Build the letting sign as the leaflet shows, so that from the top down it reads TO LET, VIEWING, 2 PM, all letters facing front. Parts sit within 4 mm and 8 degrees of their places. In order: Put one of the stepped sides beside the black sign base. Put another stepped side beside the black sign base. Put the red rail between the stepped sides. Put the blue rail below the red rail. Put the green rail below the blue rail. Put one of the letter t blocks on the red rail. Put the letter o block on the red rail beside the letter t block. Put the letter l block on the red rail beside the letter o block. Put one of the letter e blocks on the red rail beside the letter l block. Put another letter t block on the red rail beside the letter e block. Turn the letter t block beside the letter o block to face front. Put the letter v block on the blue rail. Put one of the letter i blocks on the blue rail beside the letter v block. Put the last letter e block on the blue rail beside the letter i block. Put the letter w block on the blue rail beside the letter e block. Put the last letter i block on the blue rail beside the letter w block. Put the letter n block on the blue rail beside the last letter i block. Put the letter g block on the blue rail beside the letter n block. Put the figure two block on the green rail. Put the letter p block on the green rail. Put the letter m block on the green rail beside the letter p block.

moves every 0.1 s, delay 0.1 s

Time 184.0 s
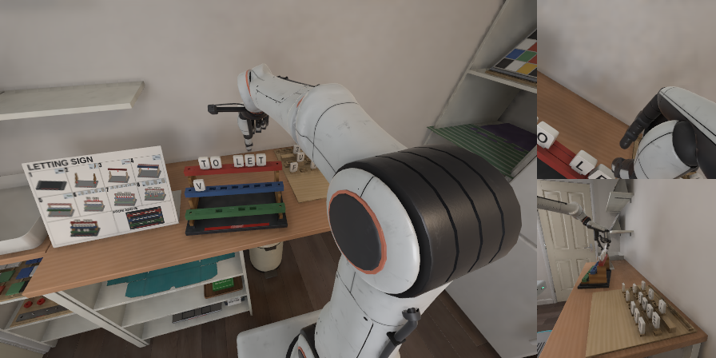C542 R492601420497599512482488598006t521547677i522587679m509562605r486557594l470556584e533534283

R549502526502499500500
R549503526
R550503527
R548505525501499500500
R548506526
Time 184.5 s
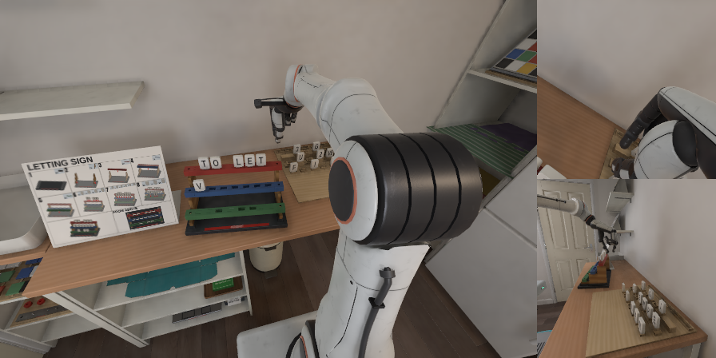C542 R518603435497599513481487597005t521547677i522587679m509562605r486557594l470556584e536536294

R549508526502499500500
R548509526
R548511525502499500500
R546514524
R543523523502499499500
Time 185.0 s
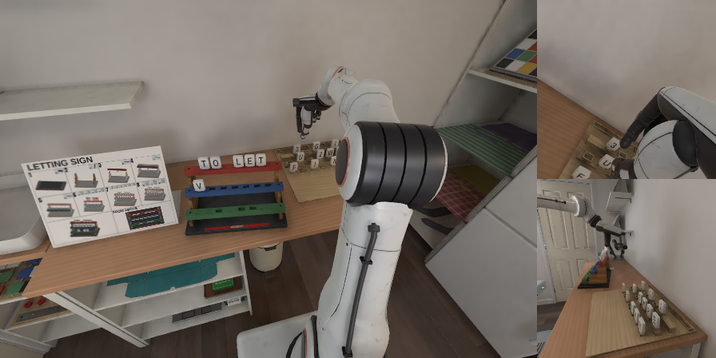C542 R544608450496599514478485596005t521547677i522587679m509562605r486557594l470556584e543543310

R538532520
R530541515502500500500t500499500
R522546511502500500500
R514549507
R508548503501499500500
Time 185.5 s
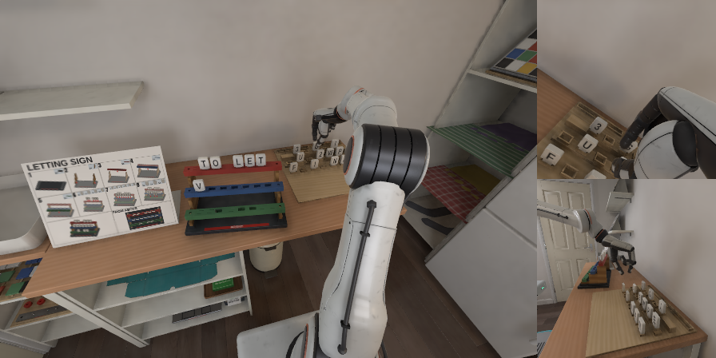C542 R560626459496599515476484596006t521547677i522587679m509562605r486557594l470556584e549550320

R503540500
R501530499
R500514499
hold
hold
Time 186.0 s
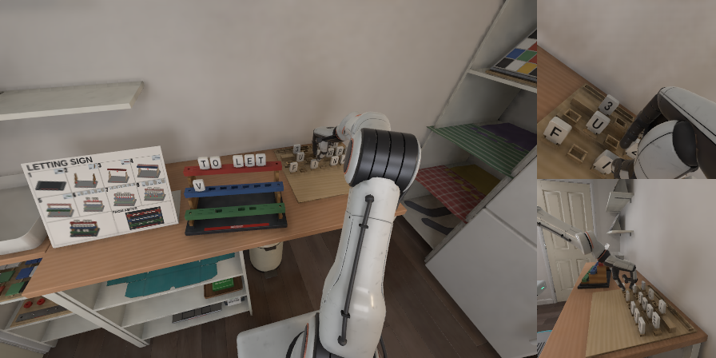C542 R562645461495599516475483595006t521546677i522587679m509562605r486557594l470556584e552554325

R499499498
R499501499501500500500t500503500i500496500
R497511499t500505500i501494500
R496521499501500500500t500505500i501493500
R497521500t500505500i501493500
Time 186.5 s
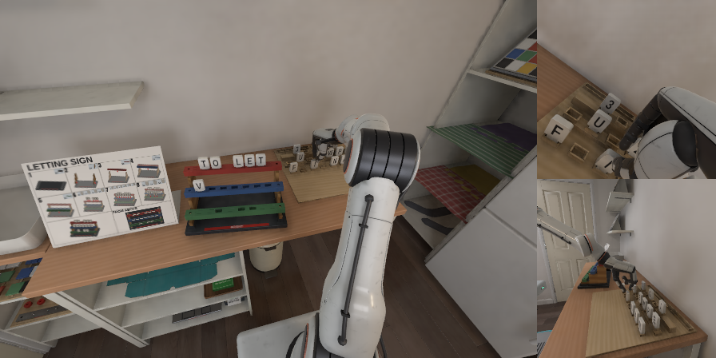C542 R561650461495598517475482595000t521550677i523581679m509562605r486557594l470556584e552555327

R499511500t500501500i500497500
R500505498t500504499i500494498m500500499r500500499l500500499
Rt501507498i501493497m500499495r500500496l501500496
hold
Rt501509498i501492498m500500495r500500496l501501496
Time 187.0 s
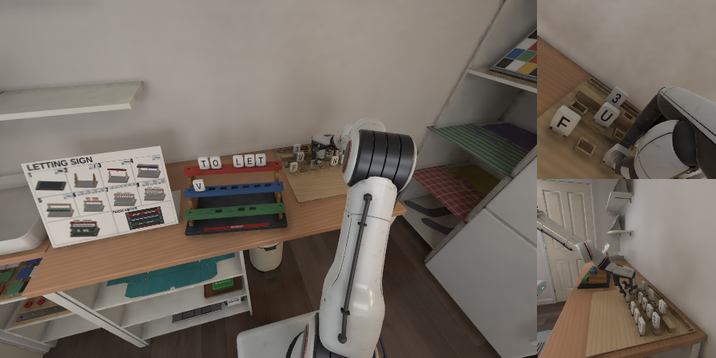C542 R561653461496598518475482595000t521551677i523579678m509561601r486557590l470556581e552556327

Rm500500495r500500496l501501496
R500497499r500500496
R500488499m500500496r500501496l500501497
R499477499m500500496r500501496l500501497
R498462498
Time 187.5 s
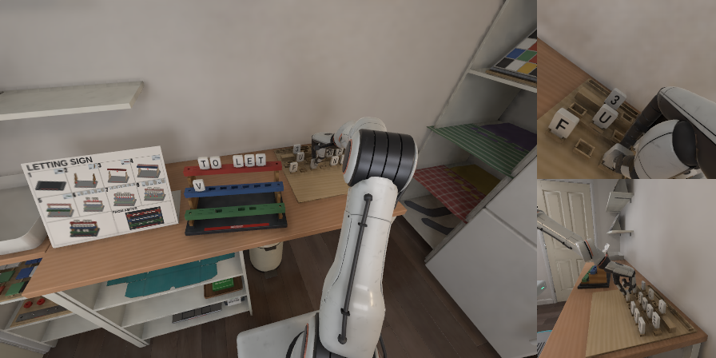C542 R561649461495598518475482595000t521551677i523579679m509562595r486558585l470558576e552554326

R496452497500501500500m500501497r499501497l500501498
R493446495
R488446492500501500500m500501498r499502499
R480448488500501500500
R473454484500501500500
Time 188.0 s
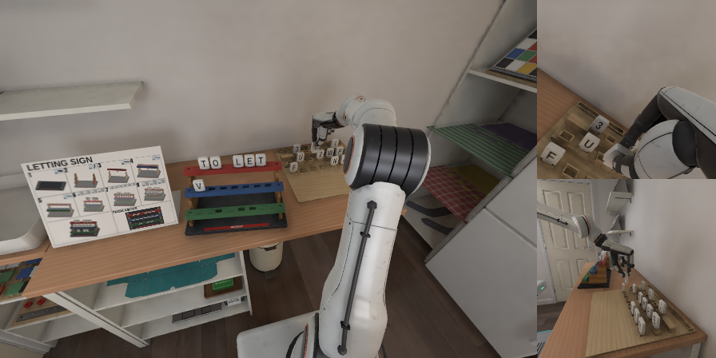C542 R556622457496598518477481596000t521552677i523578679m509563592r486559582l469559574e547547316

R465464479499501500500
R458474475499501500500
R452482473499501500500
R452487473500501500500
R451488473499501500500
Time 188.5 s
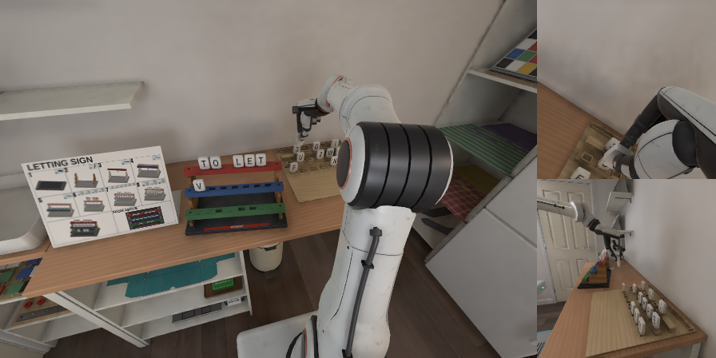C542 R536609446496598518480481596000t522553677i523577679m509563591r486560582l469559574e540539303

R450486473499501500500
R451485475499501500500
R451484476499501500500
R451482477499501500500
R451482477499501501500
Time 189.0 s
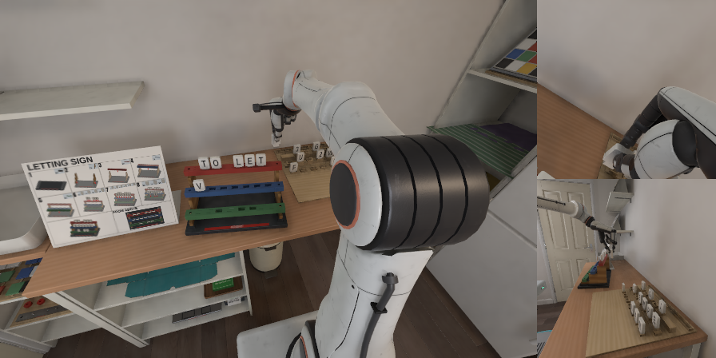C542 R507601432497598518483481597000t522554677i523577678m509563591r486560582l469559574e534535287

R452484476500501501500
R453487473500501501500
R453489470499501500500t500507498i501494498r500501499
R454491469499501500500
R455494468499501501500
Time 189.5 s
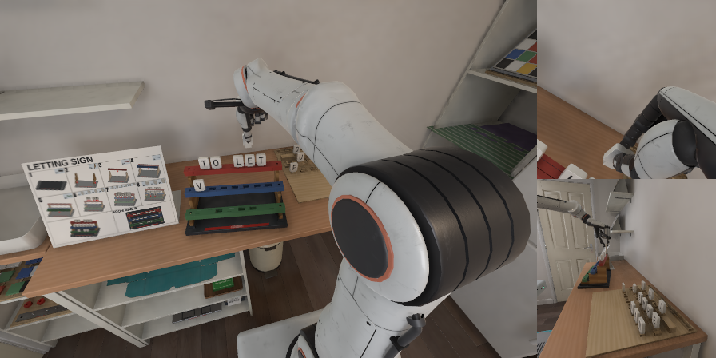C542 R481594417498598519486481597000t521554677i523576678m509563591r486560582l469559574e533534278

R456498465499501501500
R458504464
R460511465499501500500
R466525470
R471537475
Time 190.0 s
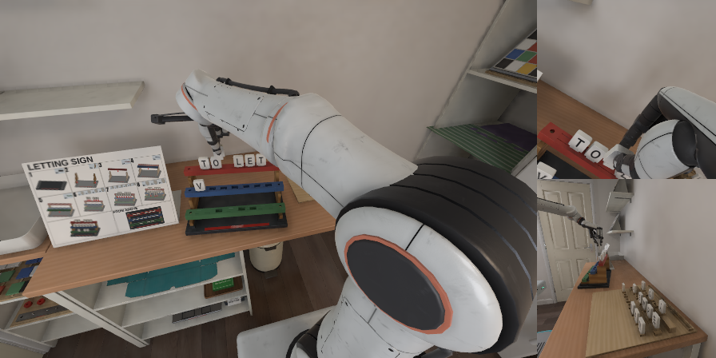C542 R459599399498598519489481597000t521553677i523578679m509563591r486560581l469559574e534533275

R481546483499500501500
R489548489499501501500
R496542494
R500530498
R502516499
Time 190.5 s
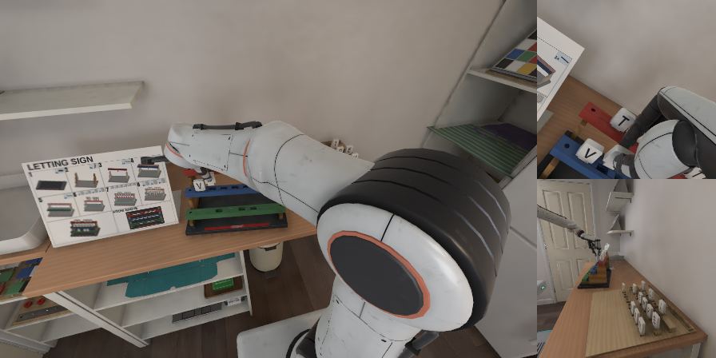C542 R453621394498598519490481598000t521553677i523578679m509563591r486560581l469559574e530534278

hold
hold
hold
hold
R500500501498502500500
R500500504495506501500
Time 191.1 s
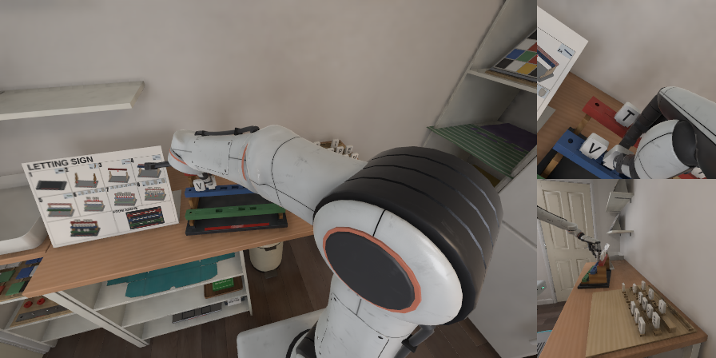C542 R453622394498598518490482598000t521553677i523578679m509563591r486560581l469559574e530534278

R500501504494506501500
R500503502
R500504500t502508498
R501505499
R501505499
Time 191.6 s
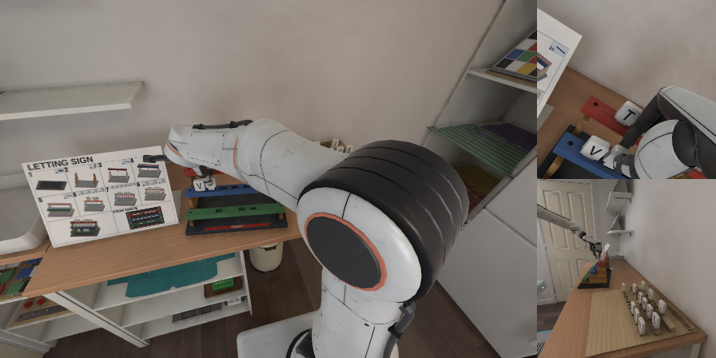C542 R453624395498599512496488599000t521553677i523578679m509563591r486560581l469559574e527534281

R501505499
R501504499
hold
hold
hold
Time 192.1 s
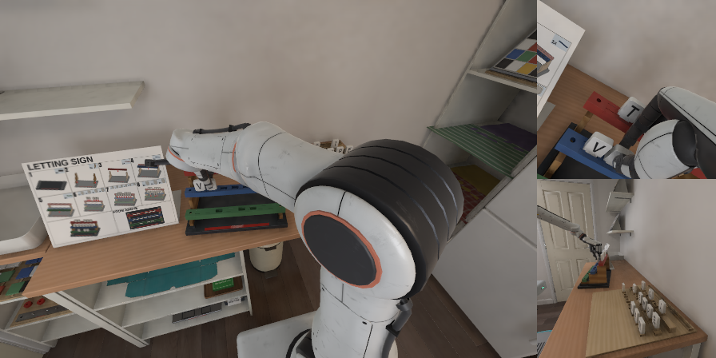C542 R453626395498599512496488599000t521552677i523579679m509563591r486560581l469559574e527534282

hold
Rt502507498i501494498
R501498500t500502499i500498499
Rt500499500i500500499
Rt500499500i500501500
Rt500499500i500501500
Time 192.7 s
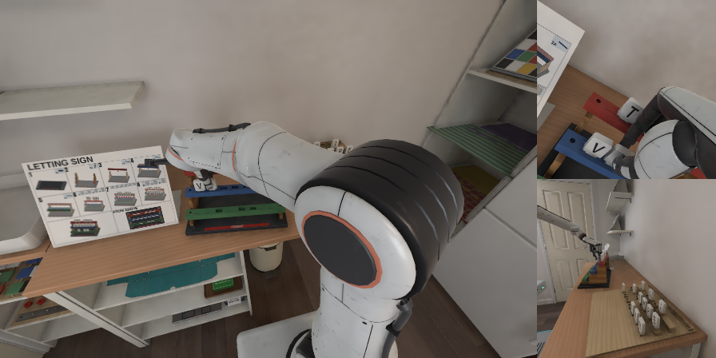C542 R452626395498599512496488599001t521550677i523581679m509563591r486560581l469559574e527534282

R501497499t501498500i500502500
R501488498t500495500i499506500m500500502r500499502l500499502
R502477498t501495499i499507499m500500503r500500504l500500504
R504465499500500499500t500498499i499504499m500496507r500500506l500500505
R507456503500500498500t501501500i500501500m500499509r500500505l500500504
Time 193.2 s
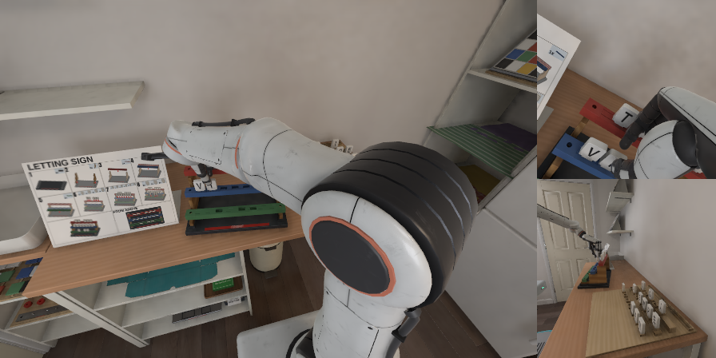C542 R453617394499599513496487599008t521545677i522587678m509562595r486560586l469558578e529534279

R516455511500499498500t500502500
R525462520500499498500m499502505r500500503l501497505
R533474529500499497500m499500503r500500503
R537485534501499497500m500500503l501498504
R539496537501499497500m500500502r500499502
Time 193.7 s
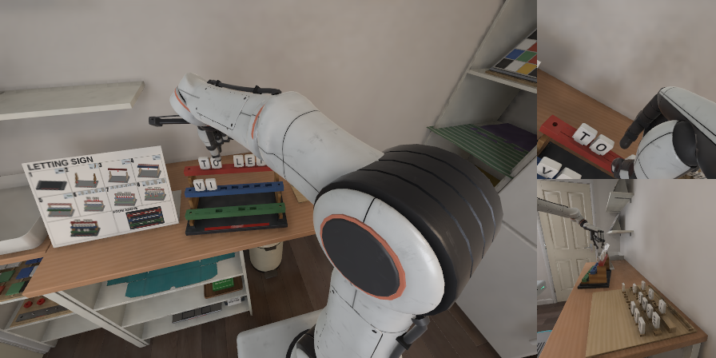C542 R467600406503599513493487599006t521547677i522587679m509561604r486560591l469555584e530534280

R539502536501500497500
R541505535502500497500r500499501
R541505532502499497500r500499501
R543505530502499497500r500499501
R544506530502499497500r500499501
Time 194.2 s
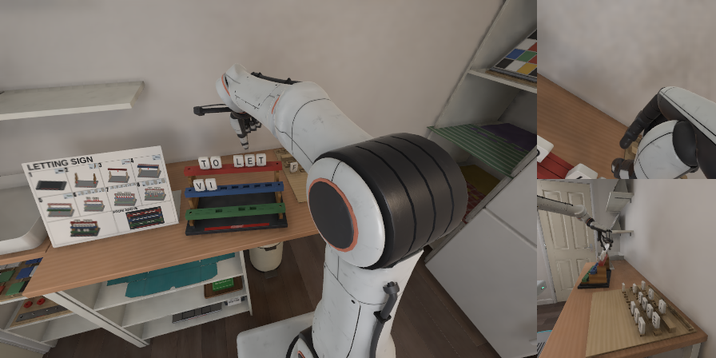C542 R488602425508599513491487599006t521547677i522587679m509562605r486558593l469555585e530535288

R546506528502499496500r500499501
R546506526502499496500
R547506525502500497500
R548507523502500497500
R548506522502499496500
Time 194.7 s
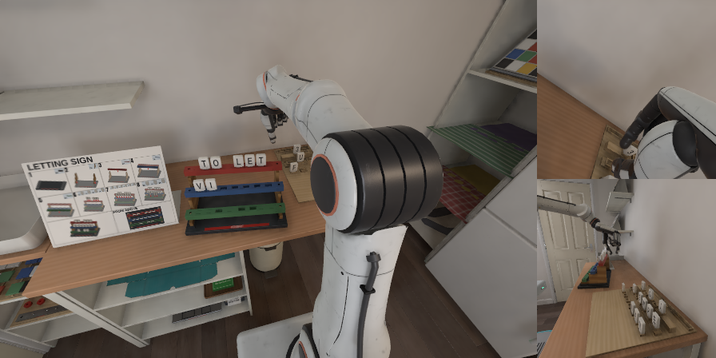C542 R513606440514598515488486598006t521547677i522587679m509562605r486557594l469555585e532537297

R549506521502499496500
R548506520502499496500
R549506519502499496500
R549506519502499496500
R548506519502499496500
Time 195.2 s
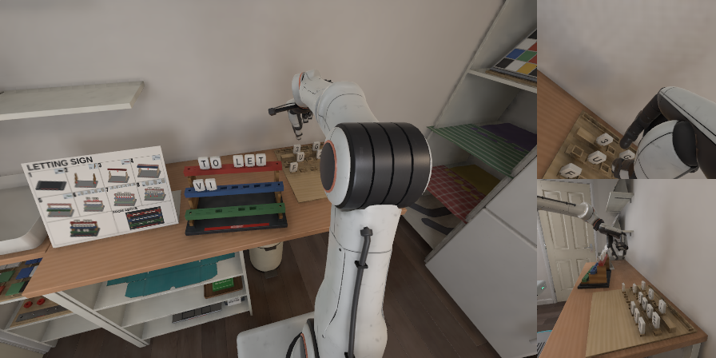C542 R540610452520596517484486598006t521547677i522587679m509562605r486557594l469555585e537540306

R549506520502499496500
R549506520503499497500
R549506521503499497500
R547506521502500496500
R548506522502500496500
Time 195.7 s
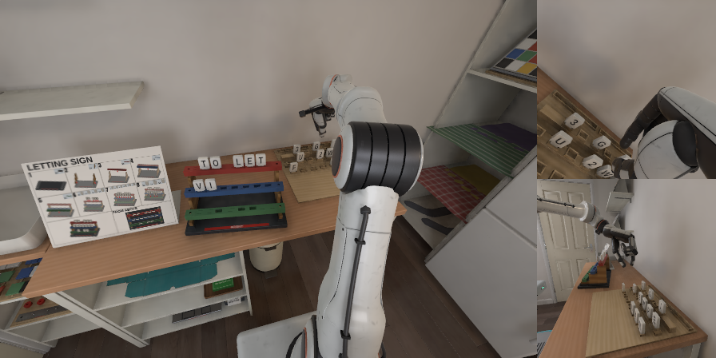C542 R566613464525595520481485597006t521547677i522587679m509562605r486557594l469555585e544547318

R547506522502499497500
R547506523502499497500
R546506524502499496500
R545509524503499496500
R543513524503499497500
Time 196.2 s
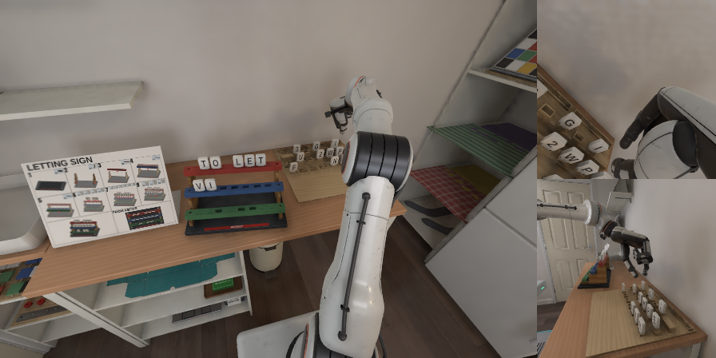C542 R592617477530593522478484596006t521547677i522587679m509562605r486557594l469555585e555561332

R540521522502499497500
R535529520502499497500
R526537515
R518541510503500497500
R508536505
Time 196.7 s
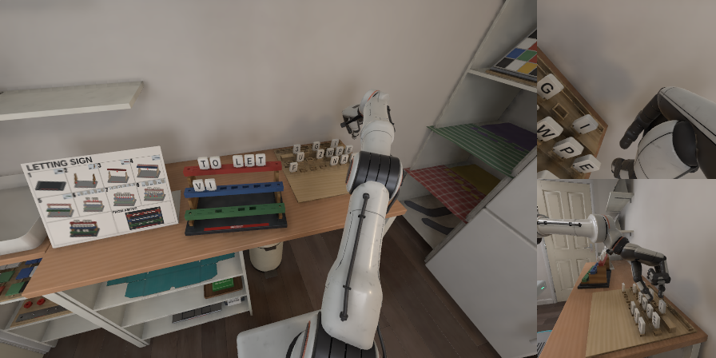C542 R609634487534591524476483596006t521547677i522587679m509562605r486557594l469555585e563579343

R501526502502500498500
R499514500
hold
hold
hold
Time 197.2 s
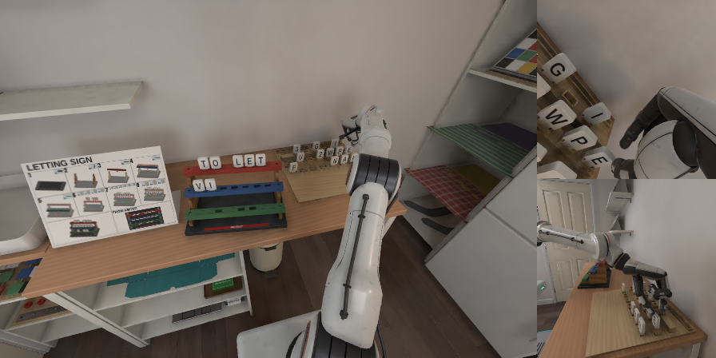C542 R610642488535590526476482595006t521547677i522586679m509562605r486557594l470555585e564580344

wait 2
R498499498
R497499498
R497498498
hold
R499498499
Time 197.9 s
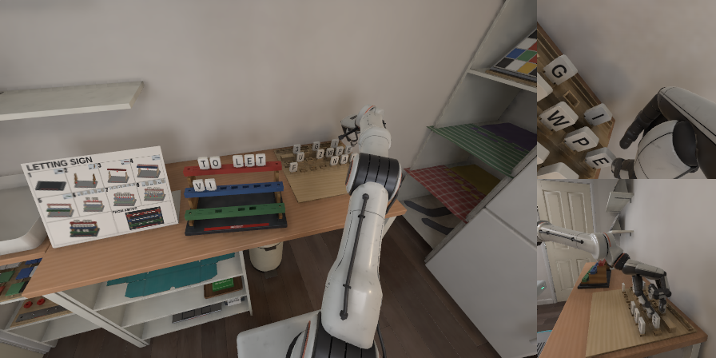C542 R609642487535590526476482595006t521547677i522586679m509562605r486557594l470555585e563579343

hold
R499501499500499500500t500504500i500495500
R500512499t500505500i500494500
R501521499t500505500i501493500
R500520499t500505500i501493500
R500510499t500501499i500497499
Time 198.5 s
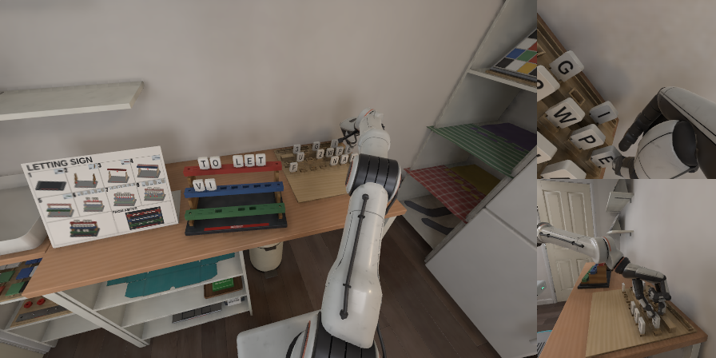C542 R609648487535590526475483595000t521551677i523581679m509562605r486557594l470555585e564581344

Rt501505498i501494497m500500499r500500498l501501499
Rt501507498i501493497m500500495r500500496l501501496
R499499499r500500496
Rt501507498m500500495r500500496l501501496
Rm500500496r500500496l501501496
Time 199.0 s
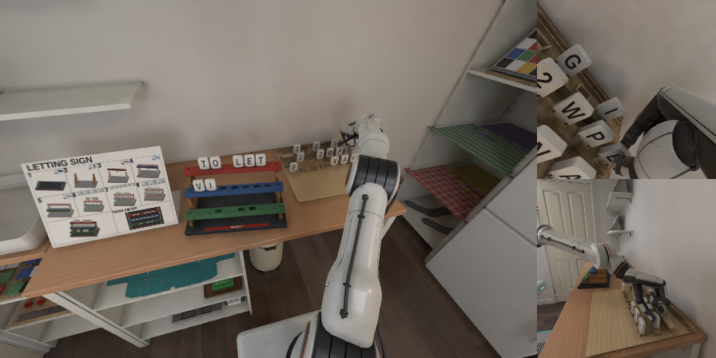C542 R610650488535590526475482595000t521551677i523580678m509562601r486557590l470556581e564581344

Rm500500496r500500496
R499497498m500500496r500501496l500501497
R499488498m500500496r500501496l500501497
R499476499m500500496l500501497
R498461498m500501496r499501498
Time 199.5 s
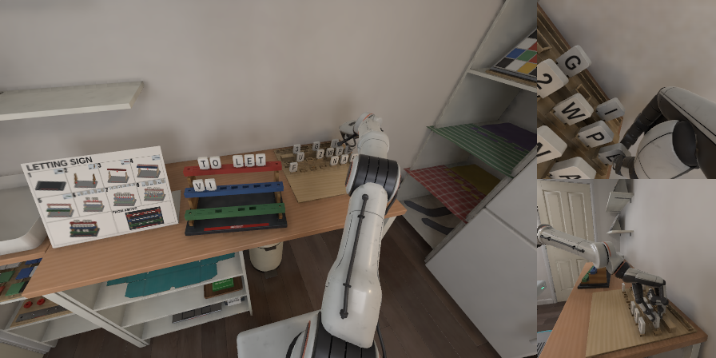C542 R609647487535590526475482595000t521551676i523580678m509562595r486558584l470558576e564580344

R496453496
R492448494500501500500r499502499
R487447491
R479450487499501500500
R472456482
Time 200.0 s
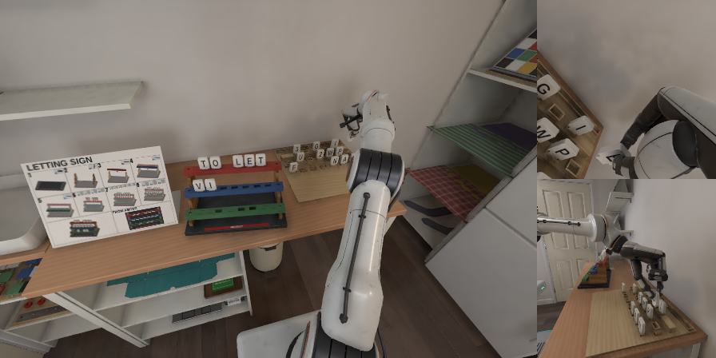C542 R606625485535590526476482595000t521551676i523580678m509564592r486559582l469558574e561573340

R464467476499501500500
R459477473500501500500
R455485471500501500500
R454491470499501500500
R453493469498501500500
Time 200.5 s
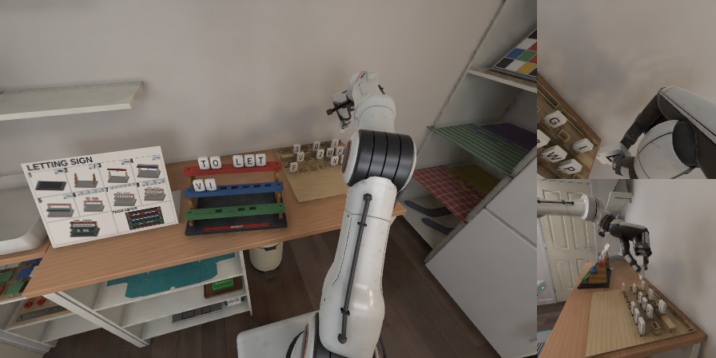C542 R585608472536590526478481596000t521551676i523580678m509564592r486560582l469558574e548550322

R454493470498502500500
R453492470
R454491471
R453490470499501501500
R454490470
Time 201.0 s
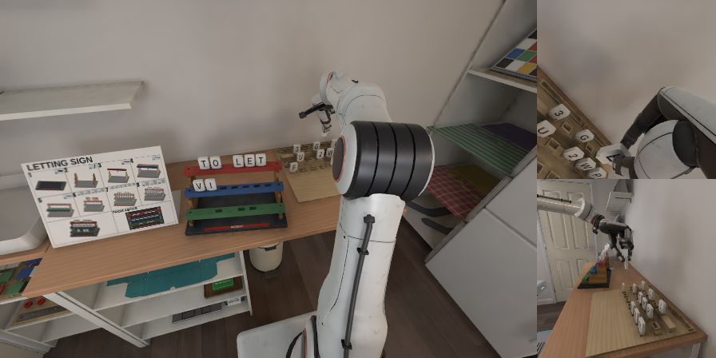C542 R560604456537590525480481596000t521551676i523580678m509564592r486560582l469558574e539540304

R455490471498501500500
R454489471498501500500
R455489471
R455489471499502501500
R455489471
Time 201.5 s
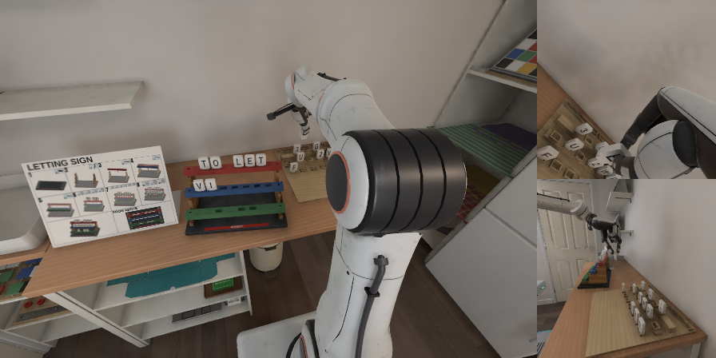C542 R536598440537590524482481597000t521551676i523580678m509564592r486560582l469558574e534535290

R454490471498501500500
R454491470498501500500
R454493470
R454494470499501500500
R454496471
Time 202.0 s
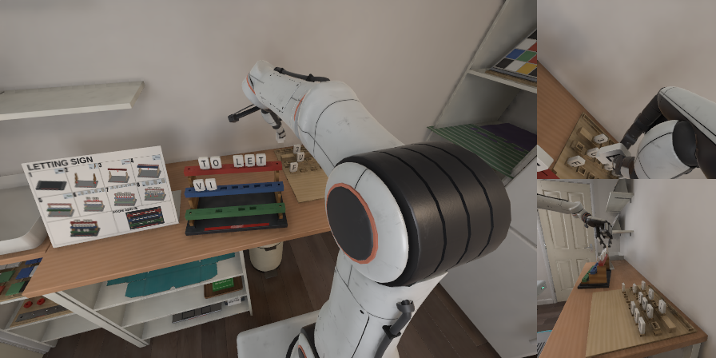C542 R512593425537590523484481597000t521551676i523580678m509564592r486560582l469558574e533534280

R454498471498501501500t502507498r500501499
R454500470498502501500
R453502470
R454506471
R455512471499501500500
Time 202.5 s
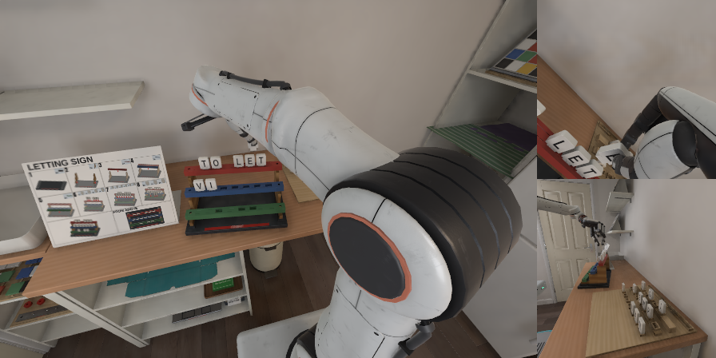C542 R489592411538590522487481597000t522551676i523580678m509564592r486560582l469558574e532534278

R457518472
R461528475498501500500
R468536479
R477543485
R486545490499501500500
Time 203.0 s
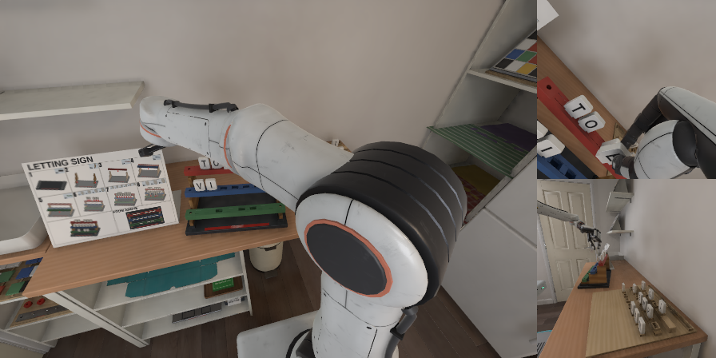C542 R468604397538590521488482598000t522551676i523580678m509564592r486560582l470558574e526534281

R494538495
R499528498
R501513499
hold
hold
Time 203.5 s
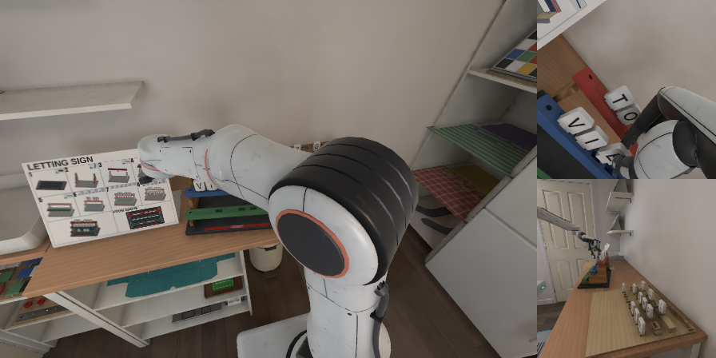C542 R463621394539590520489482598000t522551676i523580678m509564592r486560582l470558574e521536284

R502499499500500501500
hold
hold
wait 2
R502499500
R503499500
